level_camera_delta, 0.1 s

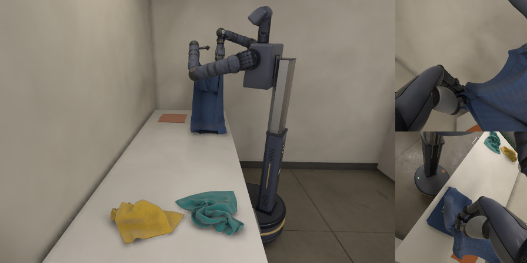R 197 153 1894, 1 91 42, -4 42 -91, 0, tips 16 46 124, 23 58 127, 3 49 126, -13 47 122, -28 49 109. L -2 156 1902, 2 90 43, -4 43 -90, 0, tips 15 -35 124, 21 -50 126, 3 -49 127, -13 -47 121, -28 -48 109. Base. Camera 1487, 0 38 93, 100 0 0

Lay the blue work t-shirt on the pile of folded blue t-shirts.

R500524525505500500501t506543472i496472487m503486492l500500500 L500523525504500500500t506457475i496527485m503516490r500500500l500499500 B500500500
